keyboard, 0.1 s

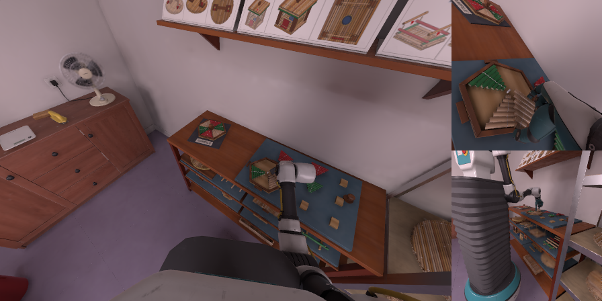R 283 679 412, 0 100 -1, 7 1 100, 49, tips 15 4 124, 15 91 125, 6 44 64, -10 41 56, -22 41 52. Base. Camera 1559, 0 76 66, 100 0 0

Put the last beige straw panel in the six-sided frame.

> a13 f1 w20 q5 x15 ring 0 1 -1
